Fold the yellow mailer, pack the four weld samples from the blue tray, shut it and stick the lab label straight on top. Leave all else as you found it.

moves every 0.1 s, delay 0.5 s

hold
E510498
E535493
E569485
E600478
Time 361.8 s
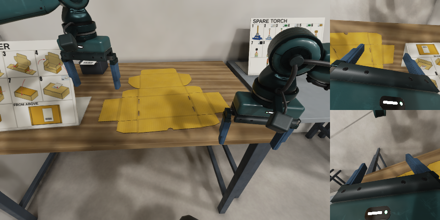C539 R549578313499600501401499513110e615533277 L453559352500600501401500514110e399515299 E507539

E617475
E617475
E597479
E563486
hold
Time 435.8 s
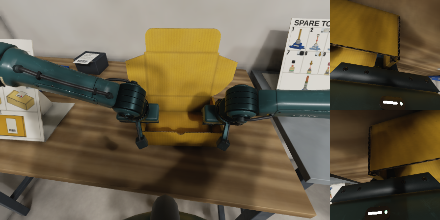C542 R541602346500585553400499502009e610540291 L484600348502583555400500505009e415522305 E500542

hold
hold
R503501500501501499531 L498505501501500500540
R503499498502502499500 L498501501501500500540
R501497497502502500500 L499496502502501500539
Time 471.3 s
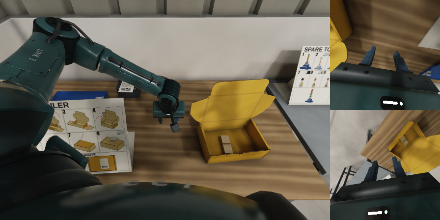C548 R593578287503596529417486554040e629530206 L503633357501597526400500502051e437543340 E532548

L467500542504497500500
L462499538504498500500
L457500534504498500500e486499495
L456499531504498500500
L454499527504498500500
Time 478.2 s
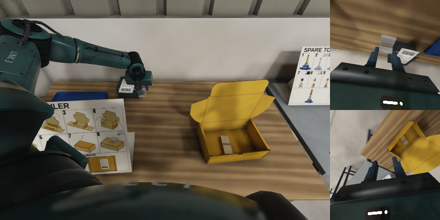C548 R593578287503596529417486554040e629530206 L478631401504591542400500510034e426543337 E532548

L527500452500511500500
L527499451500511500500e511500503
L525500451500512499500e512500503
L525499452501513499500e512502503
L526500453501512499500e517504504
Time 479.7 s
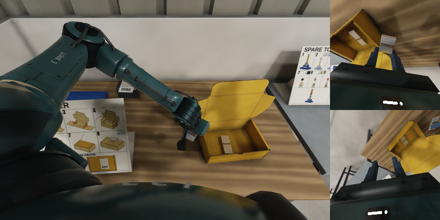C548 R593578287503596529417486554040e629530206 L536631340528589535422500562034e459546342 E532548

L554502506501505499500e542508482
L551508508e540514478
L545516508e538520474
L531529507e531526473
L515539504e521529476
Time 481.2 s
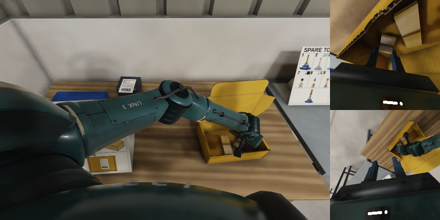C548 R593578287503596529417486554040e629530206 L587655344534588533431500572034e503569317 E532548

hold
hold
hold
hold
L500496500
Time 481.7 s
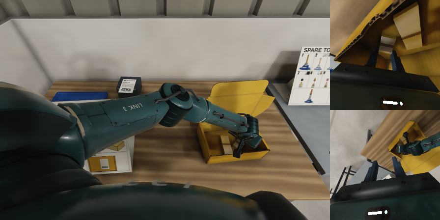C548 R593578287503596529417486554040e629530206 L587656345534588532431500572042e503570316 E532548

L498478497
L493458495
L481454493499498501500
L468462491498495502500e474466530
L456477491497491503500
L448488492495487504500
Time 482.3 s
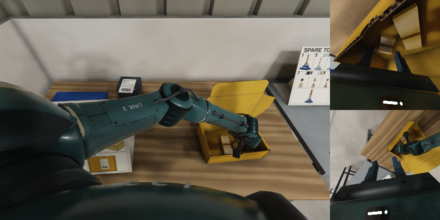C548 R593578287503596529417486554040e629530206 L587655344534588532431500572056e503569317 E532548

L443495493494485504500
L442498494494483504500e463492516
L442500494494483504500e465493513
L442500494494483504500e463494511
L442500495494482504500e460497509
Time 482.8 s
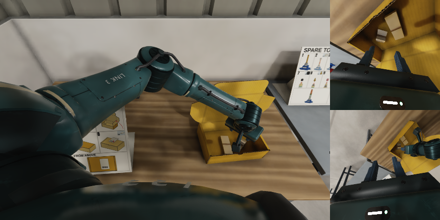C548 R593578287503596529417486554040e629530206 L575637341530590533426500567056e491554332 E532548

L442500497494482503500e458496507
L444501505493483503500e455494505
L446500514493483502500
L450501522493483502500
L455501526493484501500
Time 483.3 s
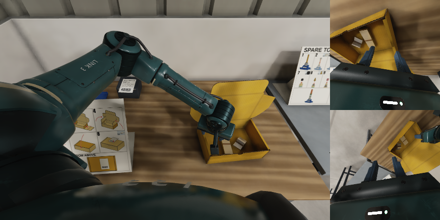C548 R593578287503596529417486554040e628530206 L545635338515594530410501543056e471550340 E532548

L462500535494484501500
L469500542494484501500e476495496
L472500545494484500500e484495497
L472500546494484499500e486496497
L471500545494484499500
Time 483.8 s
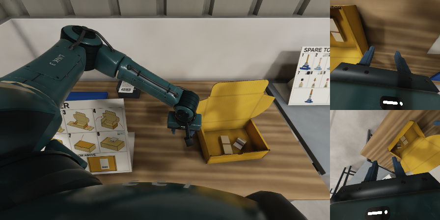C548 R593578287503596529417486554040e629530206 L514636344503598520401501510056e443547341 E532548

L470500544494484499500
L469500543494485499500
L467500542495485498500
L460500530497484499500
L451500519499484500500
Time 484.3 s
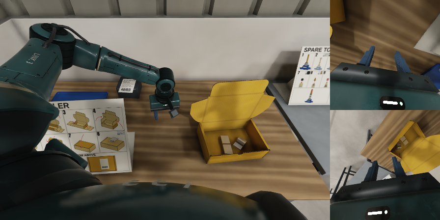C548 R593578287503596529417486554040e629530206 L499636364499600510401500483056e435545340 E532548

L447500513500484500500e475495491
L448500512501484500500
L447500508501486500500
L446501502500488500500
L446500498500490500500
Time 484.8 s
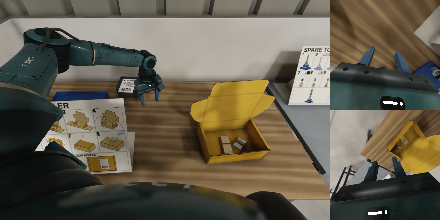C548 R593578287503596529417486554040e628530206 L478635386500600499412500453056e428548337 E532548

L446500495500492500500
L447501492500493500500
L447503490500494500500
L447505488
L448507485
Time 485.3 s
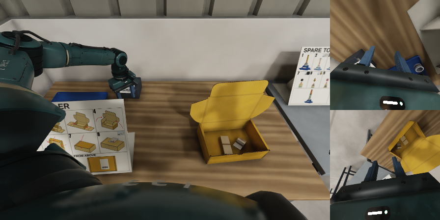C548 R593579287503596529417486554040e629530206 L449636390500600500427500432056e414547330 E532548

L449509483
L450511483
L452517482
L458521482
L474515488
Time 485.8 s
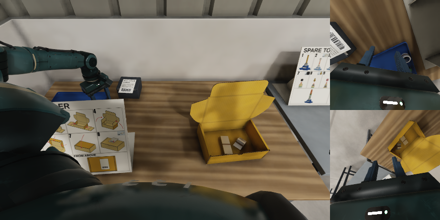C548 R593579287503596529417486554040e629530206 L421638385500600500433500425056e401545321 E532548

hold
hold
L500500500
hold
hold
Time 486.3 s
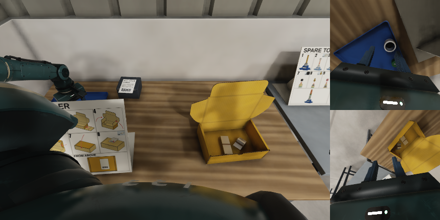C548 R593579287503596529417486554040e629530206 L397646376500600500433500426056e396545315 E532548

hold
L502510497
L503519495
L502521496
L501517499
L501515500
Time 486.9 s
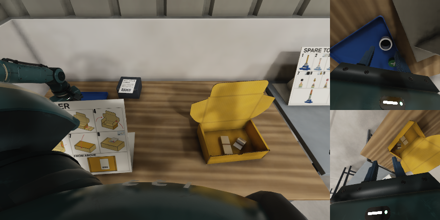C548 R593579287503596529417486554040e629530206 L396646375500600500433500426056e396545315 E532548

L500513500
L500508500
hold
hold
hold
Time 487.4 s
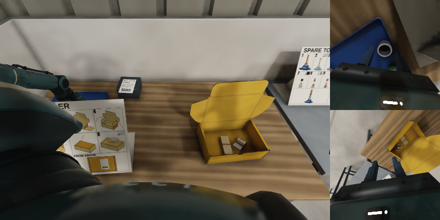C548 R593579287503596529417486554040e629530206 L397655374500600500433500426056e398549317 E532548

hold
hold
L500499500
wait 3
L500500501500499500460
L500500501500499500460
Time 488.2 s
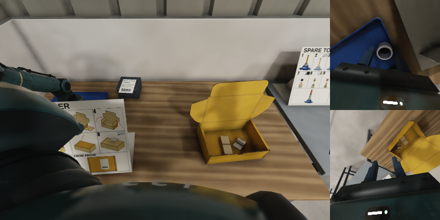C548 R593579287503596529417486554040e629530206 L397658374500600500433500426056e400551319 E532548

L500500500500500500460
L500500499500500500460
L500500500500500500490
L500500500500500500490
L500500500500500500490
hold
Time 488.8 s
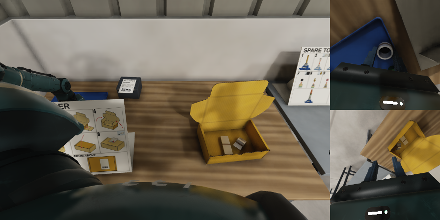C548 R593579287503596529417486554040e629530206 L397657374500600500434500425041e400551319 E532548

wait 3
L500487500
L501474501
L506464504
L514463508500501500500
L525467512500502500500
L535475514499504500500
L544482516499505500500
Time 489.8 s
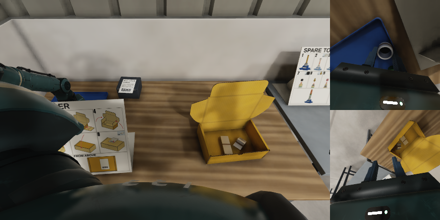C548 R593579287503596529417486554040e629530206 L397656374500600500434500425041e399550318 E532548

L549487517500506500500e515500518
L550489516500507500500
L551489516501507500500
L552494512500507500500
L554497510500507500500
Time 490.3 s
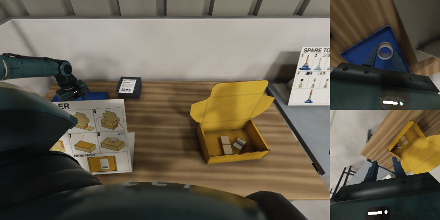C548 R593579287503596529417486554040e629530206 L406639379500600500432500427041e395544315 E532548

L554499508500507500500
L554500507500507499500e529501519
L554500502500507500500
L553500498500506500500
L554500492500507500500
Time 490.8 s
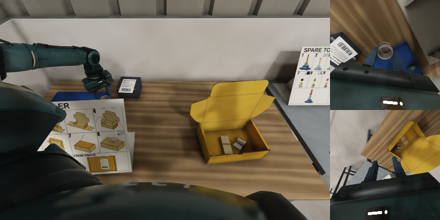C548 R593578287503596529417486554040e629530206 L433633387500600500423500436041e405545325 E532548

L552500489500507500500
L551499484500507500500e523500509
L548499479500507500500e523498509
L542499469500507500500
L536499460500507499500
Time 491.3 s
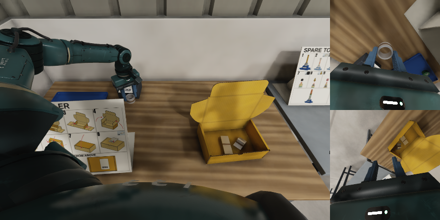C548 R593579287503596529417486554040e629530206 L465633389500600500415500447041e423547335 E532548

L532500456500507499500
L531500455500507500500
L530500454500506500500e514498504
L529500454500506500500
L530499455500507500500
